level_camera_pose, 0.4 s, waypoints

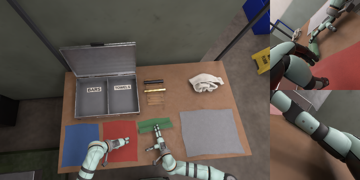R 137 1066 60, -27 87 41, -5 -44 89, 81, tips 103 4 28, 23 121 81, 4 130 85. L -65 970 23, 18 98 7, -90 19 -39, 39, tips 13 -13 104, 18 -65 105, 3 -66 105. Base. Camera 1891, 0 94 35, 100 0 0
R534766265473587541495456589081t500500500i500500500m500500500 L484742256518598507410519461039t500500500i500500500m500500500 B500500500

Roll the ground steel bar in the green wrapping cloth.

R533768271473587542496456590081i500500501m500499501 L484743256518598507410520461039i500501500m500501500 B500501500
